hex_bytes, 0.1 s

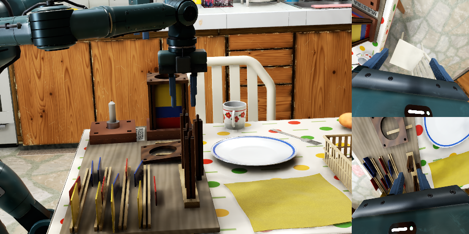R 7 337 1250, 0 100 0, 100 0 5, 34. L -125 253 1836, 1 100 0, -31 0 95, 110. Base. Camera 532, -1 29 96, 100 3 0

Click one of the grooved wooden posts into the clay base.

80980385C800800800B01800800800800800800000800800800
